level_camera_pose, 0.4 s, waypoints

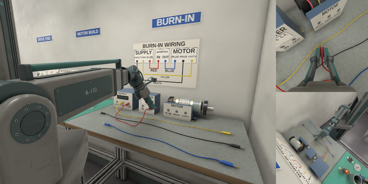R 79 240 801, 50 83 26, 46 0 -89, 11. Base. Camera 337, 0 19 98, 100 0 0
R520560450550583526546500411011 B500500500

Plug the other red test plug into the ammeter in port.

R501563470531582548584500446000
